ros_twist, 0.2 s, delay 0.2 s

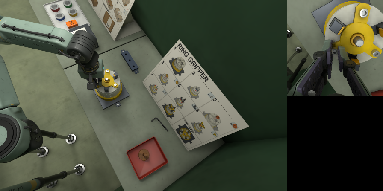R 537 130 130, 0 0 -100, 94 -33 0, 9. Base. Camera 537 -190 760, 24 27 -93, 90 -42 11

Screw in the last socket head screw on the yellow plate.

twist: {linear: {x: -0.002, y: 0.004, z: 0.000}, angular: {x: 0.00, y: 0.00, z: -1.94}}
gripper: {position: 0.000}
cmd_vel: {linear: {x: 0.000, y: 0.000}, angular: {z: 0.00}}
